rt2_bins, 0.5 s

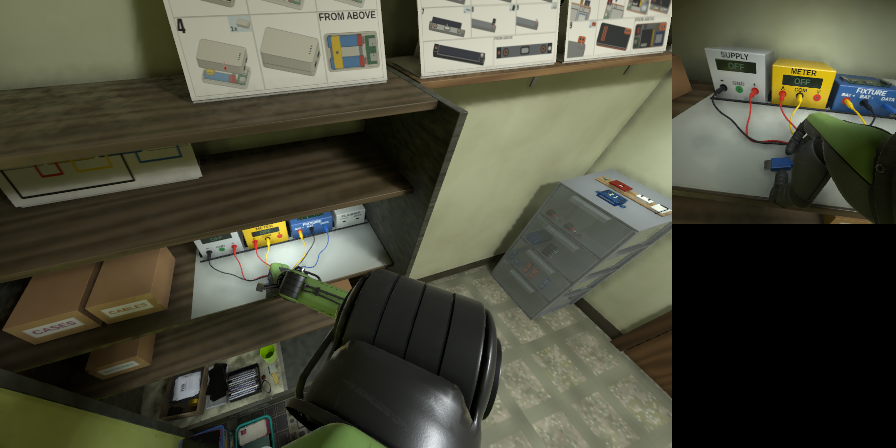R 490 -369 949, 41 24 -88, 56 -83 3, 15, tips 18 26 106, 17 69 108, 7 43 74, -10 41 66. Base. Head -63 45. Camera 87 -72 1689, 33 -63 -71, -89 -46 0

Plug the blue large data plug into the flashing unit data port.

0 128 128 128 128 128 128 237 128 129 128 128 124 128 128 128 128 128 128 128 128 128 128 128 128
